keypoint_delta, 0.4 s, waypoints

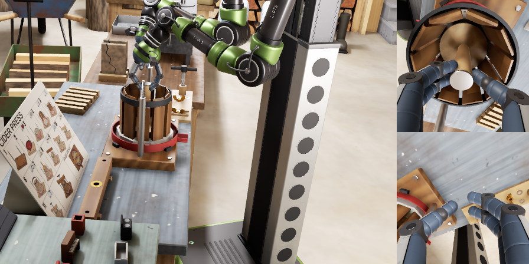R -150 703 1956, 0 100 0, 38 0 93, 14, tips 0 -16 145, 12 15 147, -12 15 147. L -118 678 1684, 2 100 3, -97 2 -25, 20, tips 0 20 144, 12 -15 145, -12 -21 146. Base. Camera 905, 4 44 90, 100 -8 0

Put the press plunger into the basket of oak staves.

R500500500502500504498500496t500500500i500500500m500500500 L501498497514499503485500496t500478490i500516493m500521491 B500500500
